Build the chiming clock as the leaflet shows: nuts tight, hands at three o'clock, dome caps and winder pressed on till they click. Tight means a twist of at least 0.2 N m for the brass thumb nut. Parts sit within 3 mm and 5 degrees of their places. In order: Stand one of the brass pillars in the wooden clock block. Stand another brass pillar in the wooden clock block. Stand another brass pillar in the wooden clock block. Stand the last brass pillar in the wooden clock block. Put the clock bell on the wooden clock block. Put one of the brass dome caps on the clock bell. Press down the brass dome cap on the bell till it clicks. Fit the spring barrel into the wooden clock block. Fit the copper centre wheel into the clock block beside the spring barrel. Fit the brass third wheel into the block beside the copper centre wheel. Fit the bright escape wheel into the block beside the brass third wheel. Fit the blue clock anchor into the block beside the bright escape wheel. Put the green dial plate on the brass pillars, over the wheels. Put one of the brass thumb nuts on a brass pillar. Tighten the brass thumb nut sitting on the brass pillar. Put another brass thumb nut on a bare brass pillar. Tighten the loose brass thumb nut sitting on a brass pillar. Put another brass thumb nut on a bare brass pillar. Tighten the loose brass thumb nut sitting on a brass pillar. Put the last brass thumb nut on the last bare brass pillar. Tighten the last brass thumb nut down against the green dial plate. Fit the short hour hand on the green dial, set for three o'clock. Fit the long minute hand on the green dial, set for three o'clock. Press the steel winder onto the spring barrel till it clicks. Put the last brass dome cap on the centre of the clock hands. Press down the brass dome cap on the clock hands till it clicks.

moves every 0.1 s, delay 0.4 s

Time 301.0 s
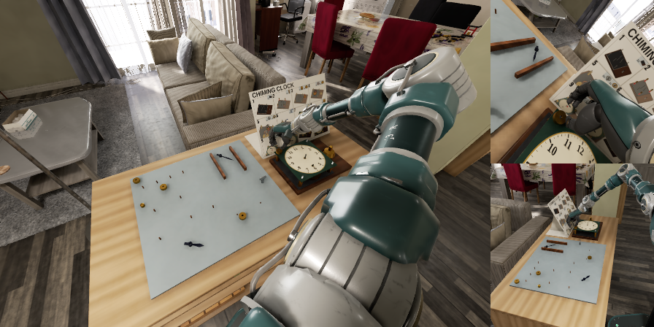C548 R536640402496600504433495574025t512529623i524569626m506570626r490540566l479539560e577540324 E451547

R486500504
R491500509t499504500
R495499512t498504499
R500498513t496504499
R505499513
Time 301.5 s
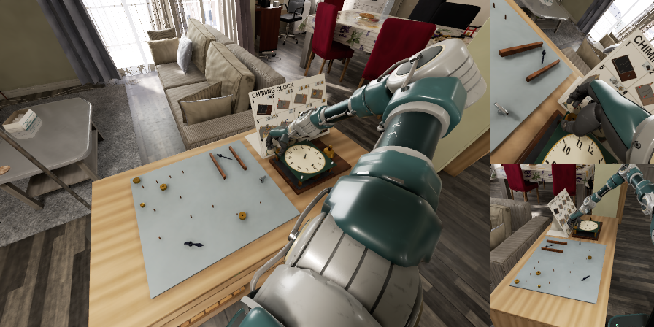C548 R531640396496600504433495574035t517520625i524569626m506570626r490540566l479539560e576537324 E451547

R511499510t493502499e505513500
R515500505
R516500499t493497500
R514500493t495495501
R509499488t498495501
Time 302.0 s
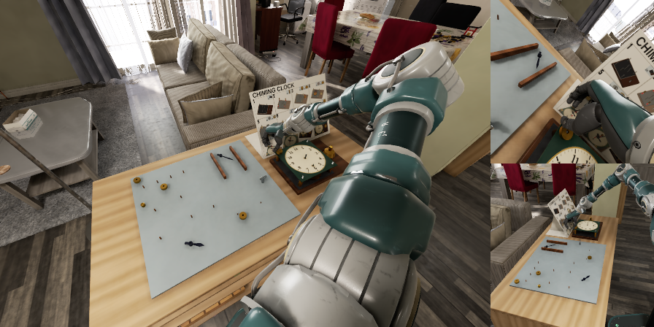C548 R529640402496600503433495574028t520526624i524569626m506570626r490540566l479539560e573539327 E451547

R506499485t500495501
R501499484t502496501
R495499484
R490498488t504499501
R486499492t506501500
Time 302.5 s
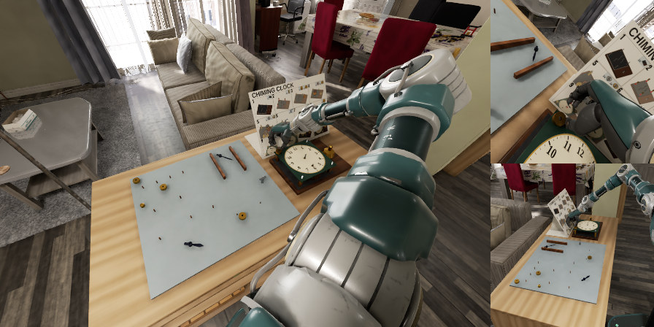C548 R535640402496600504433495574028t511526624i524569626m506570626r490540566l479539560e576541324 E451547

R485499499t505504500
R486499504t504506499
R490499510t502506499
R494499513t500507499
R500500513t499505499
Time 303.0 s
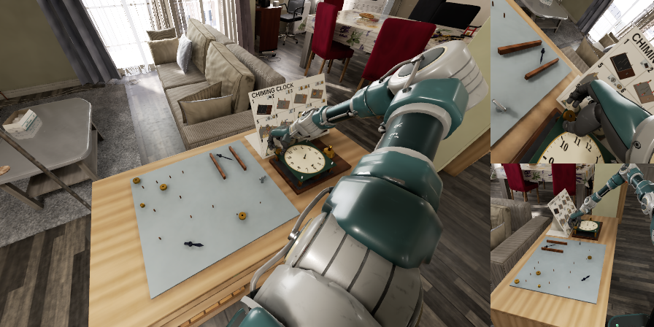C548 R533640396497600504433495574036t513518625i524569626m506570626r490540566l479539560e577538323 E451547

R506499512t497503499
R511499509t496501500
R513499505t495498500
R514500499t495496501
R514500493t497495501
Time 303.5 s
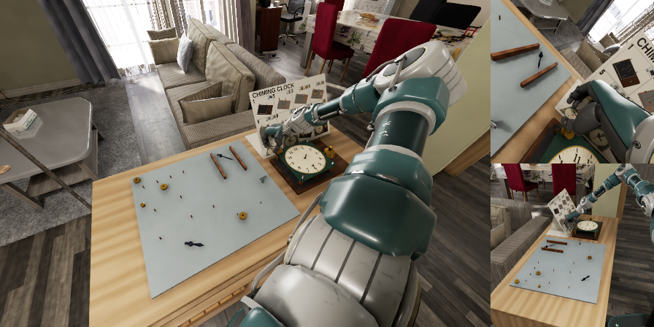C548 R528640400497600503433495574029t519525624i524569626m506570626r490540566l479539560e573539327 E451547

R510499487t499494501
R506499484t501494501
R500499483
R497499483t504497501
R498499487498500498500
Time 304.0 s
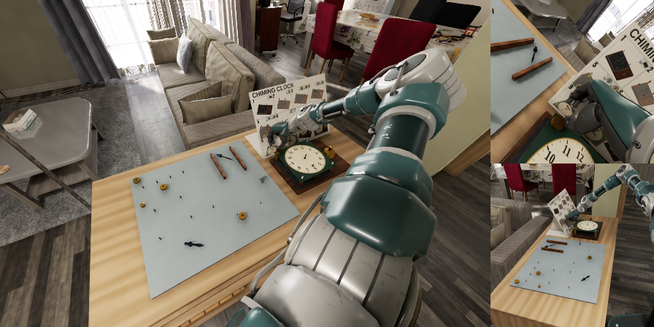C548 R535640403497600504433495574026t513528624i524569626m506570626r490540566l479539560e575541325 E451547

R502499491496500496500t504501500
Rt502502500
Rt500502500
Rt499502500
hold
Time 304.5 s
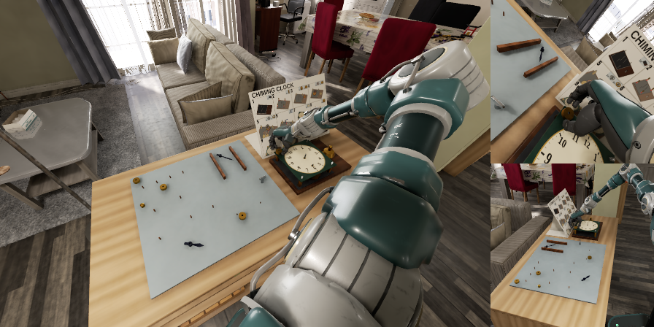C548 R535640396497600503433496574033t514521625i524569626m506570626r490540566l479539560e577537323 E451547

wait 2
R500499499500497500500
R500499499500481500500
R499499499500464500500
R499500499500454501500
R498499499500452501500
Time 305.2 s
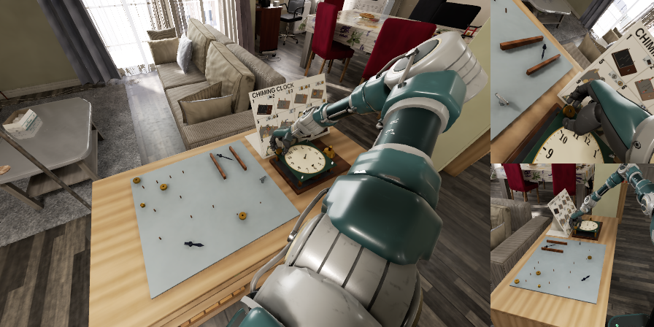C548 R536641395500600500433500574030t515524625i524569626m506570626r490540566l479539560e575535324 E451547

R499499498500455500500
R501499498500458500500
R502500498500462500500t500502499
R500501497499464499500
R497498497500466499500
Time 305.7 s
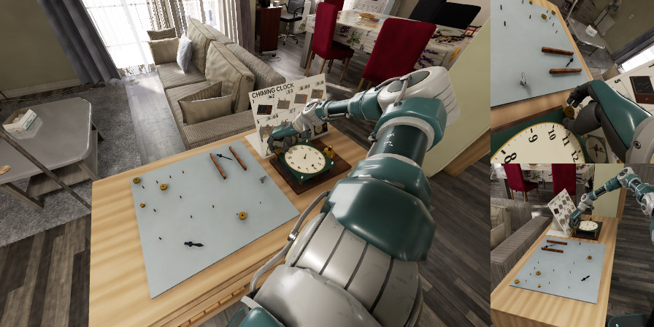C548 R535640396499600500403499524031t515524625i524569626m506570626r490540566l479539560e578550325 E451547

R496497497500476499500
R498497497500489499500
R500498497
hold
hold
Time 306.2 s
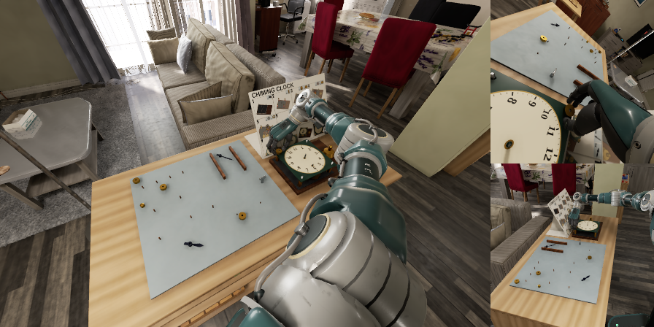C548 R537641396499600500409500459029t515525624i524569626m506570626r490540566l479539560e567579330 E451547

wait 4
R500499497
hold
hold
R502499496
R503499495t500502501i500496500m501496500
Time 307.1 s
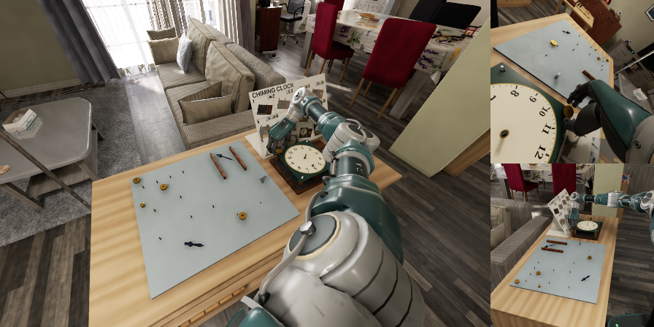C548 R536641396500600500413500450030t515524624i524569626m506570626r490540566l479539560e563580332 E451547

R503499496t500504501i500494500m501494500
Rt500505500i500494500m500494500
Rt500506500i500493500m500494500
Rt500501499i500493499m500499499
Rt500502499i499498499m500497499
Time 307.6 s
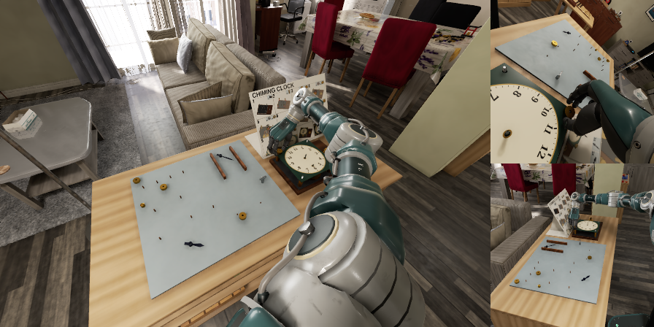C548 R537641395500600500413500450027t515525625i524567626m506567626r490540566l479539560e564580331 E451547

Rt501512497i498495498m499493497r500500499l500500499
Rt501520494i498492497m499490496r500500497l501500497
R500499497500501500500t501520494i498491497m499490496
R500499497500508500500r500500497l501501497
R500499497500515500500m500490496r500500497l501500497
R501499497500518500500i499491497r500500497l500500498
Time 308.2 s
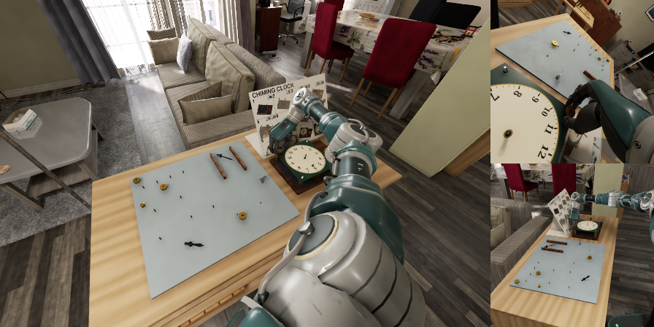C548 R537641395500600500413500450019t515528625i524561626m506564626r490540566l479539560e564580331 E451547

R501499498500519500500t502520494m500489496r500500497l500500498
R501499498500519500500t503522492i499490496m500488495r500500497l500500498
R501499497501519500500t504525491i498489496m499487494l500501498
R502499497501519500500t504526491i498489496m499486494r500501498l500501498
R502498497500519500500
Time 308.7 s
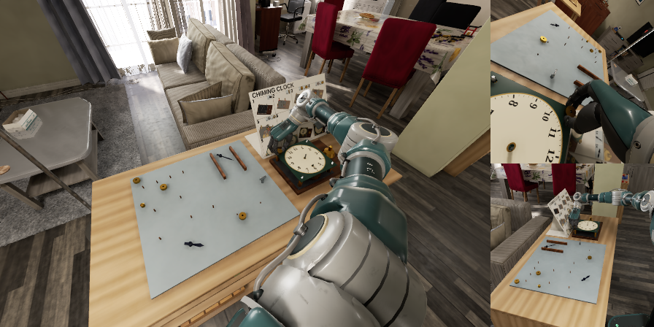C548 R537641395500600500405500468017t514529624i524560625m506563626r490540560l479539555e570577328 E451547

R501498498500519500500t504525491r499501499l500501499
R501499498500519500500
R502499497501520500500r499501499l500501499
R502499497501520500500
R502499498501519500500
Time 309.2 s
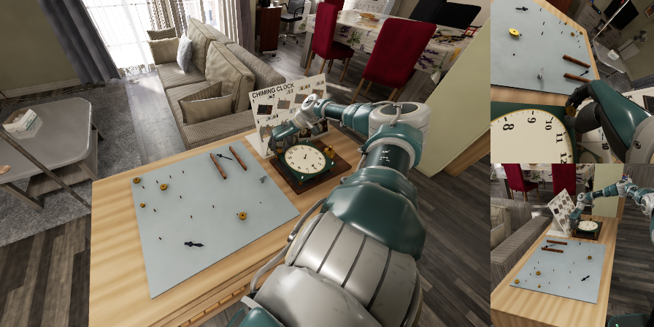C548 R537641395500600499400500500017t514530624i525560625m506564626r491541557l479541552e578563325 E451547

R502499498500519500500
R502498498500519500500
R502499498500519499500
R502499498500519499500t506524491i497488496m500485493r500501499
R502498498500519499500
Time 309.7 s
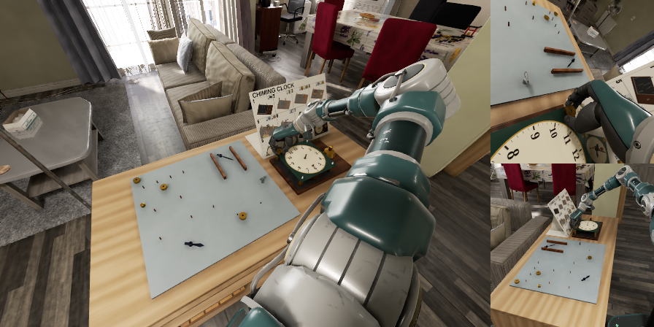C548 R537641395500600500406500534016t514531624i525560625m506564626r490542556l478542551e576545326 E451547

R502499498501519500500
R502499498501518500500i496486495m499484493
R502498497500511499500
R502499498500504499500
hold
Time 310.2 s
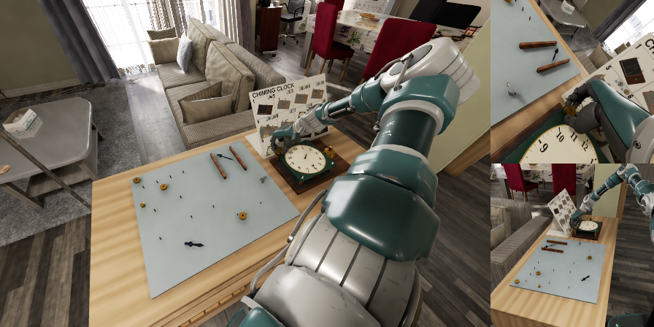C548 R537641395500600499422500563016t514531624i525561625m506564626r490543556l478542551e575537325 E451547

hold
Rt504518494i498489496m500488495
R503498499500498499500t501506499i499496499m500496499
R503498499500486500500t500499500i500501500m500501500
R502499499500472500500t500499500i499501500m500501500
